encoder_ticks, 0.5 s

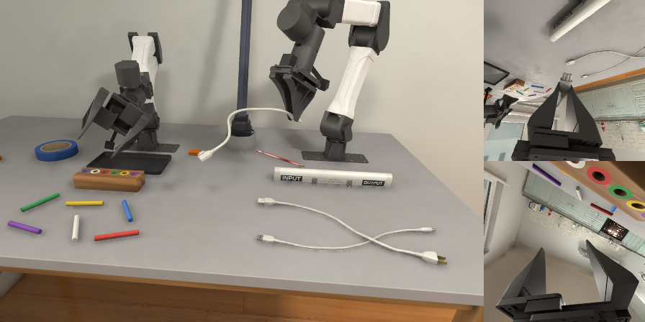R joints 12 -51 170 -18 100 -37, 349 -296 124, 98 3 -19, -14 78 -61, 75. L joints 43 -23 111 63 92 -6, 243 146 180, 38 -30 -87, 72 68 9, 16. Camera 960 76 388, -90 -7 -42, -8 100 2
2183,1468,3982,1846,3185,1632,75,2535,1784,3316,2763,3100,1983,16

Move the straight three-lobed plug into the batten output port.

2183,1468,3982,1846,3185,1632,75,2256,1736,3273,2866,3066,2098,6
